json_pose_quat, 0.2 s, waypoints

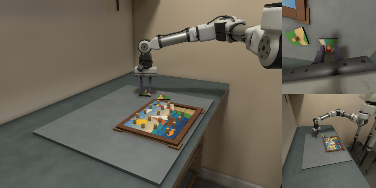R 779 -223 42, 0 0 -100, 90 43 0, 28. Base. Camera 294 650 390, 48 -81 -35, -86 -50 -1
{"arm": {"position": [0.779, -0.223, 0.042], "rotation": [0.003, 0.534, 0.846, 0.000], "gripper": 0.028}, "base": [0.000, 0.000, 0.000]}

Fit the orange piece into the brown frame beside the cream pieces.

{"arm": {"position": [0.779, -0.223, 0.037], "rotation": [0.003, 0.536, 0.844, 0.000], "gripper": 0.000}}
